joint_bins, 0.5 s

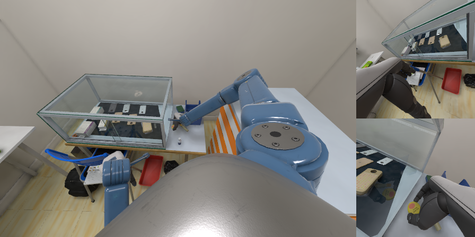R joints 67 66 -117 92 7 -38 137, 686 -558 71, 23 19 -96, 74 -68 4, 24, tips 22 34 177, 21 97 178, 10 62 92, -14 59 81, -31 58 74. L joints 2 -4 -42 126 -26 -99 30, 506 -56 257, 0 0 -100, -100 0 0, 136, tips 21 15 175, 30 -148 177, 6 -149 178, -18 -150 173, -40 -147 146. Torso joints 361. Camera 114 -60 936, 51 -48 -71, -69 -72 0

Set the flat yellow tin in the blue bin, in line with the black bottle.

176 143 110 134 190 98 34 17 128 128 128 128 128 128 128 129 127 128 129 127 128 128 128 128 128 128 128 128 128 128 255 128 128 128 128 128 128 128 128 128 128 128 128 128 128 128 128
